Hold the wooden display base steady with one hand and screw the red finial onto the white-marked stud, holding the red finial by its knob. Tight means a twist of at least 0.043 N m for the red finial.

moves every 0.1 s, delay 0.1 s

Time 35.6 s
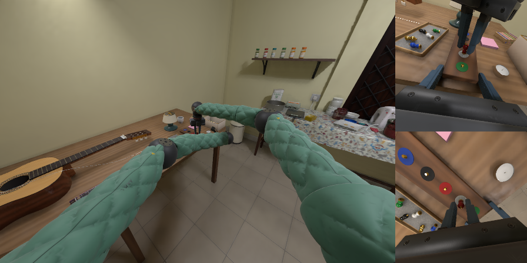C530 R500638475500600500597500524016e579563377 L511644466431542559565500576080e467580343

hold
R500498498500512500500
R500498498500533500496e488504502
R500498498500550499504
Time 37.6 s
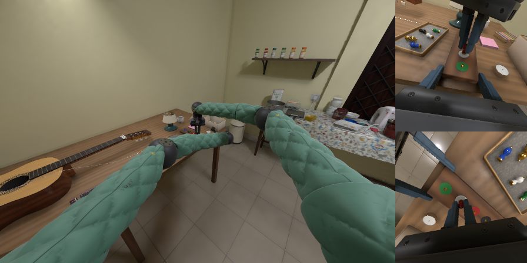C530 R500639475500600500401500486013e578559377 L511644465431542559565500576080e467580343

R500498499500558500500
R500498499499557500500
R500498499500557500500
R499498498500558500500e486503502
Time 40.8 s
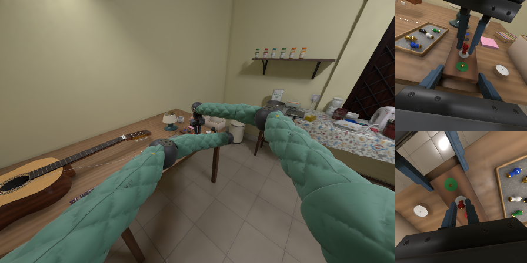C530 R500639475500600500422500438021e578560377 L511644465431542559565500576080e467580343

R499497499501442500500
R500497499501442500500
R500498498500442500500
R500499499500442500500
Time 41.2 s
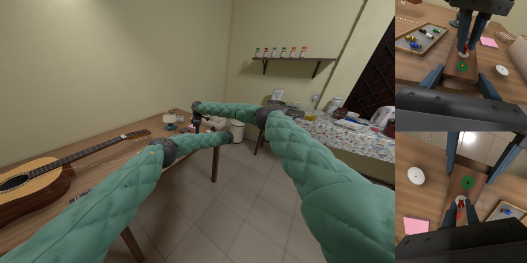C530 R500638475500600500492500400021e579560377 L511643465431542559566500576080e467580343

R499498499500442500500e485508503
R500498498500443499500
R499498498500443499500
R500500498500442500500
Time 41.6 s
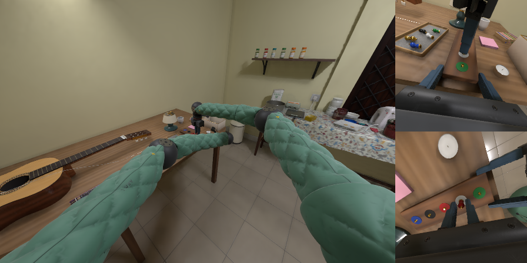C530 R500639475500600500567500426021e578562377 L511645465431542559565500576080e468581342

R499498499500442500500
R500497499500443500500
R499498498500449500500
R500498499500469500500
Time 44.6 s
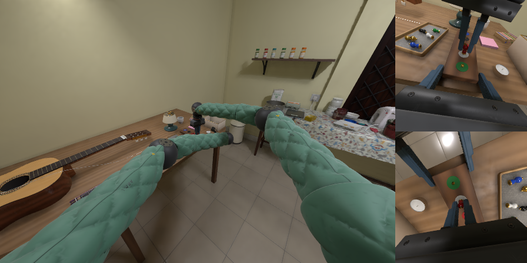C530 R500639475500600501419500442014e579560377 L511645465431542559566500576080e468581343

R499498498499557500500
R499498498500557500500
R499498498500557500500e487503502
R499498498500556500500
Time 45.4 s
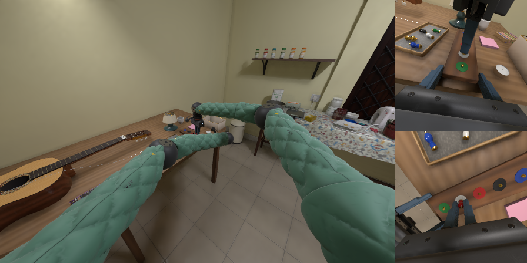C530 R500639475500600500447500585014e578557377 L511645465431542559565500576080e468581343

R499498499500558500500
R499498499500557500500e486504501
R500498499500539500500
R500498499500518500500
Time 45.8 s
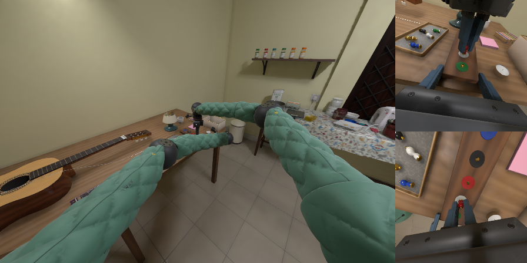C530 R500639475500600500515500599014e577556377 L511645466431542559565500576080e467581343

hold
hold
R499498499500500500510
R499498499500500500508
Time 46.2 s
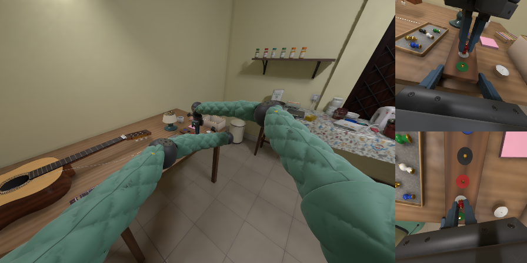C530 R500639475500600500539500592014e577554377 L511644466431542559565500576080e467580343

hold
hold
R500498498500498500500
R500498498500481500500
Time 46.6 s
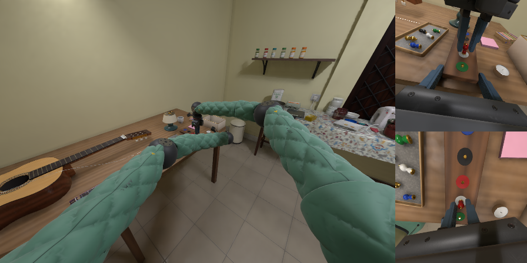C530 R500639475500600500539500592022e576555377 L511644466431542559565500576080e467580343

R500498498500460500500
R500498498500447500500
R500498499500444500500
R500498499501442500500
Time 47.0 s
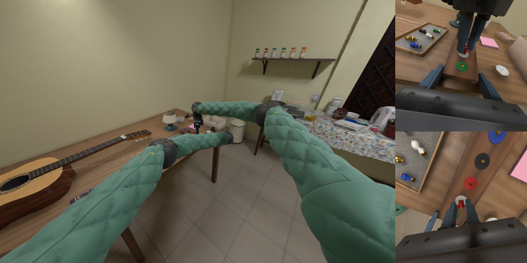C530 R500639475500600500494500600022e577556377 L511644466431542559565500576080e467580343

R499498499501442500500
R499498498500442500500e489511502
R499498499500442500500
R499498499500443500500
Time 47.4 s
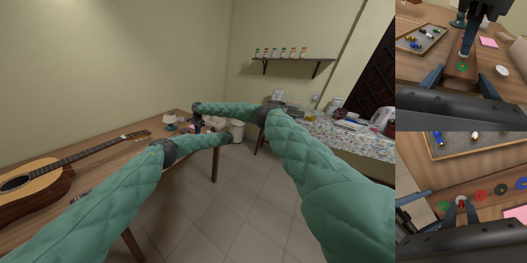C530 R500639475500600500423500563022e578558377 L511644466431542559565500576080e467580343

R499499498501442500500
R499498498501442500500
R500498499500442500500
R500498499500443499500
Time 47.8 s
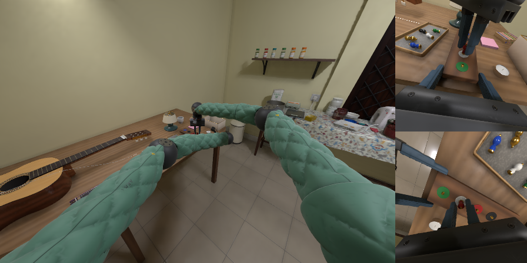C530 R500639475500600500401500487022e578559377 L511644466431542559565500576080e467580343

R499498498500442500500e487508502
R499498498500443500500
R500497499500442500500
R500498499500442500500
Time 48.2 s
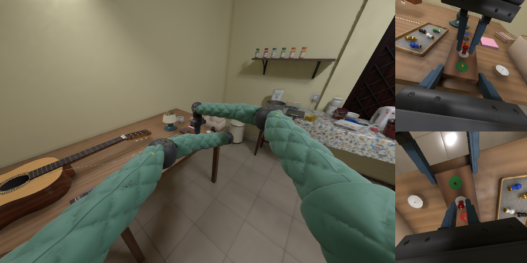C530 R500639475500600500441500419022e578559377 L511644466431542559565500576080e467580343

R500498499500443500500
R499498498500442500500
R499498498500442500500
R499498499500442500500
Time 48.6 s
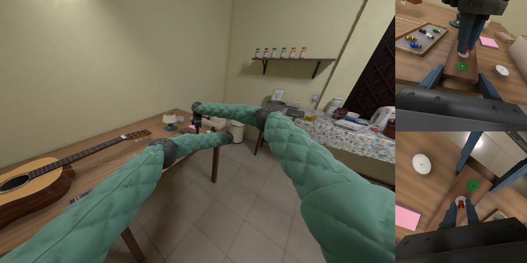C530 R500639475500600500508500400022e578561377 L511644466431542559565500576080e467580343

R500499499500443500500
R500498498500442500500e489509501
R500498498500442500500
R499497499500443500500
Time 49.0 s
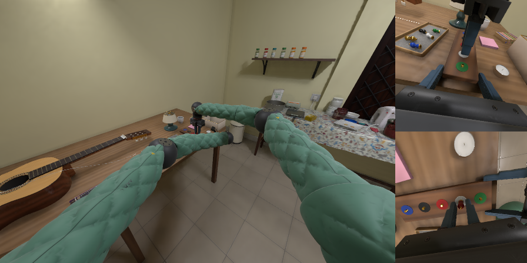C530 R500639475500600500585500447022e579562377 L511644465431542559565500576080e467580343

R499499499500443500500
R499498499500453500500
R500498499501474500500
hold
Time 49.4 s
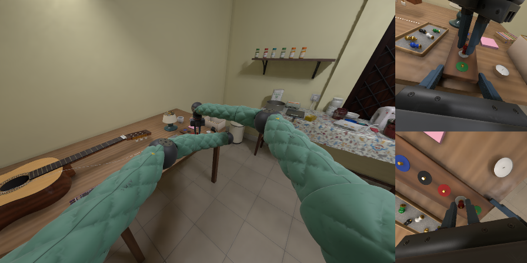C530 R500639475500600500598500520022e579563377 L511644466431542559565500576080e467580343

R500498498500499500500
hold
hold
R499498499500500500488
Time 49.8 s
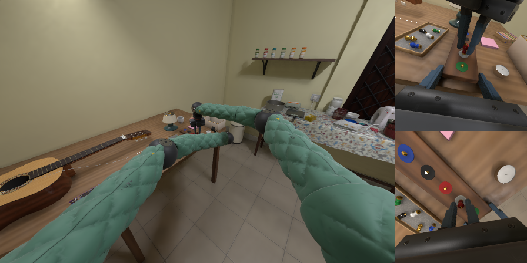C530 R500639475500600500596500528022e579564377 L511644466431542559565500576080e467580343

hold
hold
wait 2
R500498499500500500496
R500498499500511500504
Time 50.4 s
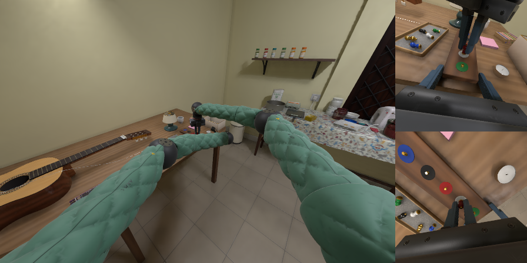C530 R500639475500600500596500528013e579564377 L511644466431542559565500576080e467580343

R500498499501532500500e487503503
R500498499501549500500
R500498498500556499500
R500498498500557500500
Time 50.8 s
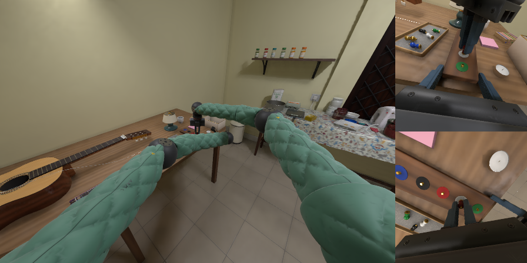C530 R500639475500600500599500490013e579562377 L511644466431542559566500576080e467580343

R500498498500557500500
R500498499500558500500
R500498499500558500500
R499498499500558500500
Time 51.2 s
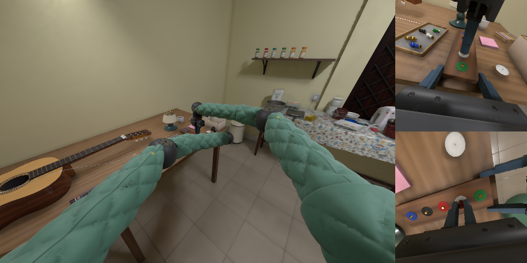C530 R500639475500600500561500421013e579562377 L511644465431542559566500576080e467580343

R500497498500558500500e486502503
R500497498500558500500
R500497498500558500500
R499497499500558500500
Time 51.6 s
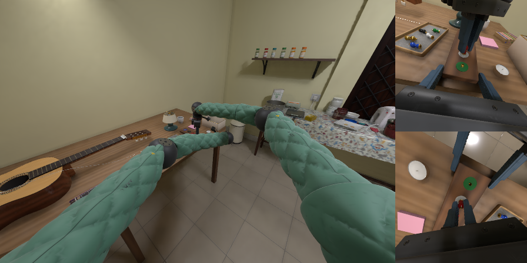C530 R500639475500600500484500401013e578560377 L511644465431542559566500576080e467580343

R499497499500557499500
R499497499500557499500
R499497498500557500500
R499497498501558500500
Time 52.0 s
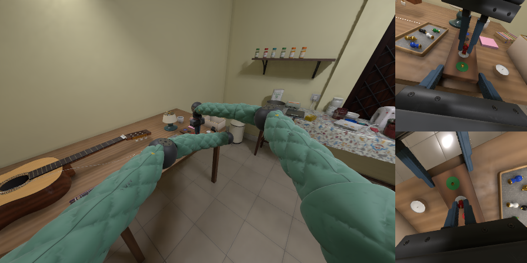C530 R500639475500600500417500444013e578559377 L511644465431542559566500576080e467580343

R500497498500557500500
R500497498500557500500
R500497499500557500500e485503502 Le516511495
R500497499500557500500
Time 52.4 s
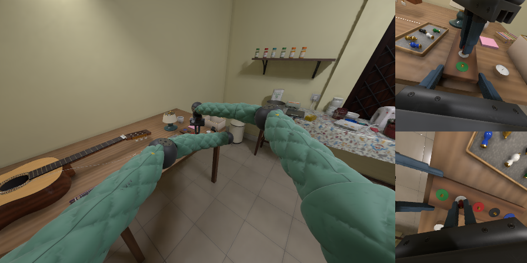C530 R500639475500600500401500512013e578559377 L511644465431542559565500576080e467580343

R499497499500557500500
R499497498500557500500
R499497498500558500500
R499497498500558500500
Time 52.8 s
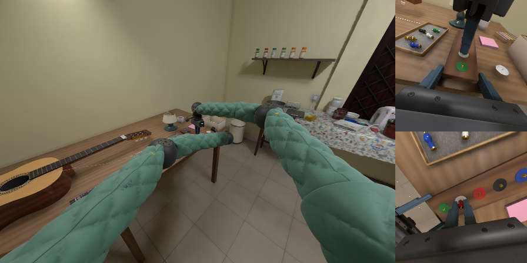C530 R500639475500600500448500585013e577557377 L511644465431542559566500576080e467580343

R500497499500557500500
R500497499500553500500
R500497499500534500500e485504502 Le515512495
R500497498500514500500
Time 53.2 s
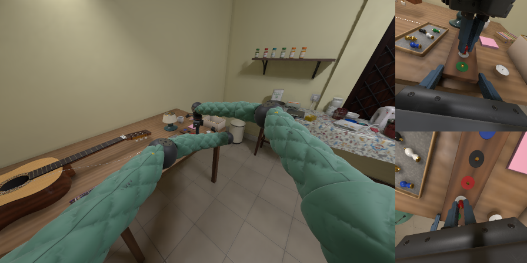C530 R500639475500600500525500597013e577556377 L511644465431542559566500576080e467580343

hold
hold
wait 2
R499497499500500500510
R499497499500500500508
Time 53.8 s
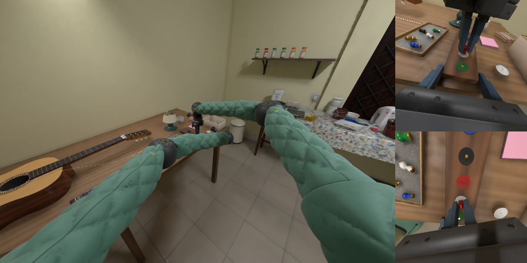C530 R500639475500600500537500593013e577554377 L511644465431542559565500576080e467580343

hold
hold
R500499498500488499500
R500498498500466499500
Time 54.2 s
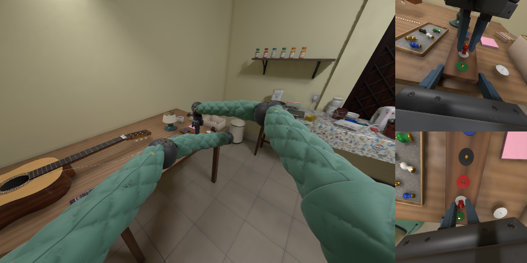C530 R500639475500600500537500593021e577554377 L511644465431542559565500576080e467580343

R500498498500449500500
R500498499500444500500
R500498499500442500500
R499498499500442500500
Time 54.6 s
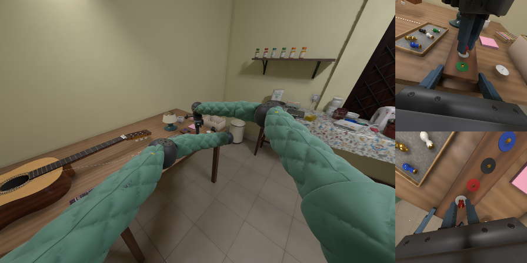C530 R500639475500600500478500598021e577556377 L511644465431542559565500576080e467580343

R499498498500443500500
R499498498501442500500
R499498498501443500500
R499498499500443500500
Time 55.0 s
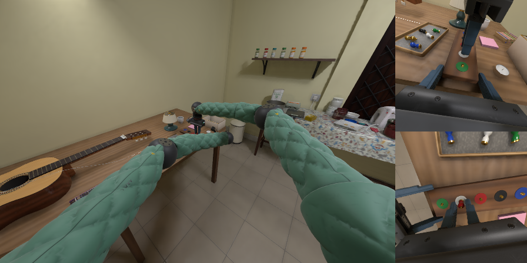C530 R500639475500600500414500550021e578558377 L511644465431542559566500576080e467580343

R499498499500442500500e487509502
R500498499500442500500
R500497498500442500500
R500499498500442500500
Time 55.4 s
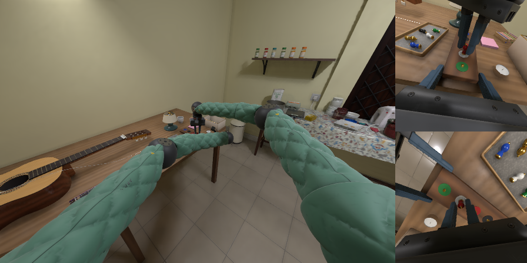C530 R500639475500600500402500482021e578558377 L511644465431542559566500576080e467580343

R500499498501443500500
R499498499501442500500
R499497499500442500500
R499498499500443499500
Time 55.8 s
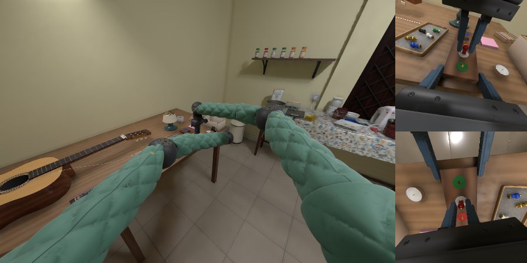C530 R500639475500600500455500410021e579560377 L511644465431542559566500576080e467580343

R500498499500443500500
R499498498500442500500e488508501
R500498498500441500500
R499498498500443500500
